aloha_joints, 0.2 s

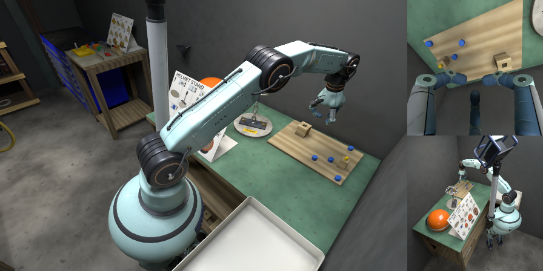R joints -33 48 52 -5 67 -53, 584 371 197, 15 6 -99, 4 100 6, 29, tips 0 -25 133, 19 11 132, -18 11 132. Torso joints 310. Base. Camera 144 -386 738, -7 75 -66, 100 9 -1
[-0.580, 0.840, 0.912, -0.088, 1.162, -0.922, 0.20, 0.000, -0.025, 0.133, 0.019, 0.011, 0.132, -0.018, 0.011, 0.132, 0.310, 0.000, 0.000, 0.000]

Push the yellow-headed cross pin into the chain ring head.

[-0.531, 0.895, 0.865, -0.090, 1.150, -0.997, 0.21, 0.000, -0.023, 0.133, 0.020, 0.012, 0.133, -0.020, 0.011, 0.133, 0.310, 0.000, 0.000, 0.000]
